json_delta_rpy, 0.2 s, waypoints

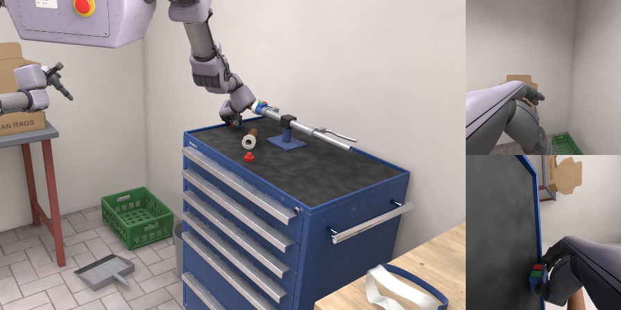R 700 -212 24, 67 -23 -70, 32 95 0, 26, tips 11 29 123, 22 68 126, 5 71 126, -12 61 122, -31 62 110. L 361 318 196, 71 -20 -67, -55 -75 -36, 96, tips 15 12 123, 26 -105 124, 5 -106 125, -16 -106 122, -40 -102 103. Base. Camera -979 -575 638, 89 20 -40, 23 -97 5

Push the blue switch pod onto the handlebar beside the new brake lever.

{"right": {"position": {"x": -2.1, "y": -3.8, "z": 11.7}, "rotation": {"roll": 1.9, "pitch": 0.9, "yaw": -0.5}, "grip": 0.11, "thumb": {"thumb_x": 10.0, "thumb_y": 36.0, "thumb_z": -16.0}, "index": {"index_x": -2.0, "index_y": -25.0, "index_z": -9.0}, "middle": {"middle_x": 0.0, "middle_y": -18.0, "middle_z": -6.0}, "ring": {"ring_x": -0.5, "ring_y": 0.7, "ring_z": 0.0}, "little": {"little_x": -0.4, "little_y": -0.2, "little_z": 0.0}}, "base": {"forward": 0.0, "left": 0.1, "turn_left": 0.0}}
